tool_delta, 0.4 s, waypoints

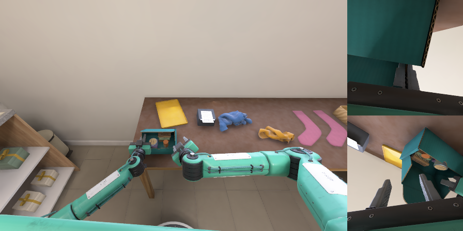R 33 568 375, -16 55 82, -74 48 -47, 58. L -179 646 477, 0 21 98, -100 1 -1, 2. Base. Head 3 44. Camera 743, 0 70 71, 100 0 0

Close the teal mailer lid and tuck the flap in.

R409472504476524447500 L502500500500501500498 B500500500
